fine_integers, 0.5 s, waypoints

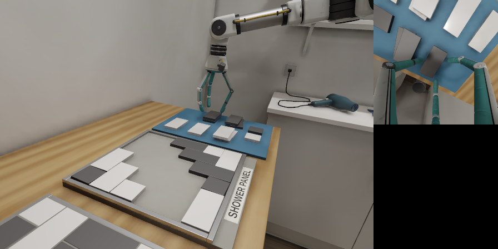R 567 -594 56, 0 0 -100, 100 -6 0, 75, tips 0 -45 200, 38 22 199, -38 22 200. Base. Camera 373 253 303, 30 -88 -36, -93 -35 8
56651,-59356,5576,22819,21579,-48,7537,0,-4451,19954,3797,2186,19929,-3799,2207,19972,0,0,0

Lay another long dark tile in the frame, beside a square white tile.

56598,-59310,3107,22823,21582,90,7613,0,-4455,19950,3822,2212,19932,-3826,2230,19975,0,1,-1
